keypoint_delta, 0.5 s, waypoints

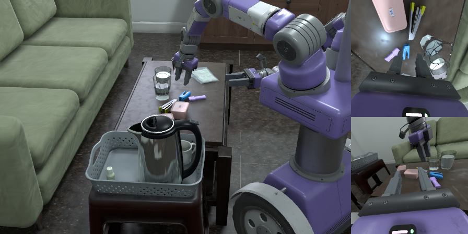R 212 782 1554, -99 0 -16, -16 0 99, 44. L 11 801 1607, -16 96 21, -80 -25 54, 36. Camera 922, -1 53 85, 100 2 0

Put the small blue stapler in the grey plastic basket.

R500500500500500500500500500 L505565519499499502499499503
